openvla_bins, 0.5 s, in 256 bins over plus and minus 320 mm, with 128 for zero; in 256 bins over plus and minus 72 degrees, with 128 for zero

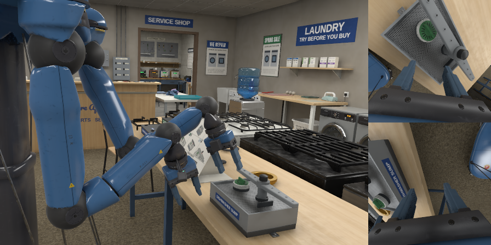R 13 232 950, 26 87 41, -90 38 -23, 60. L 159 155 1031, 37 92 10, 79 -26 -55, 59. Base. Camera 510, 4 -98 -19

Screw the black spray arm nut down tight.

128 128 128 128 128 128 162 128 129 128 128 128 127 161 128 128 128
